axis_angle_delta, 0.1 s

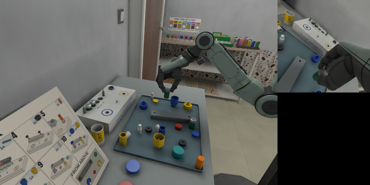R 525 -146 926, 0 0 -100, 99 -10 0, 17, tips 19 36 148, 31 72 150, 8 74 150, -14 51 68. Base. Camera 581 572 1291, 10 -87 -49, -99 -13 4

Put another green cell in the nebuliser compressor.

position: 0.0 0.0 2.0; gripper: 0.3; thumb: 0.2 1.1 -0.3; index: -0.1 -0.7 -0.2; middle: 0.0 -0.4 -0.1; ring: 0.0 0.1 -0.1
base: 0.0 0.0 0.0
